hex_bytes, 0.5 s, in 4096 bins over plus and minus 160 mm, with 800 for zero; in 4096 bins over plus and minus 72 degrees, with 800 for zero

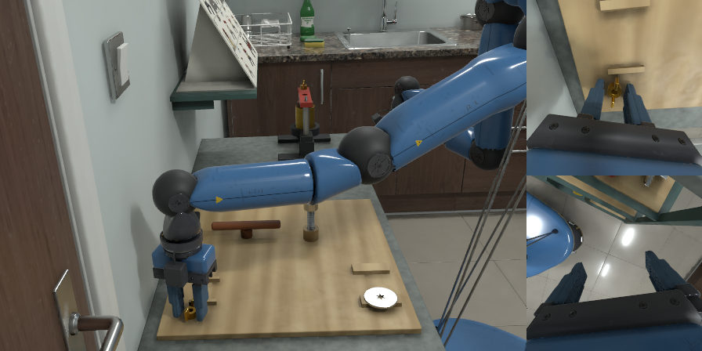R 378 647 1571, -15 99 2, -57 -11 82, 94. L -150 581 753, 0 100 0, 96 0 -26, 33. Base. Camera 1408, -2 40 91, 100 4 0

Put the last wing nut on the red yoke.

800800800800800800000808805777800800800E1C800800800
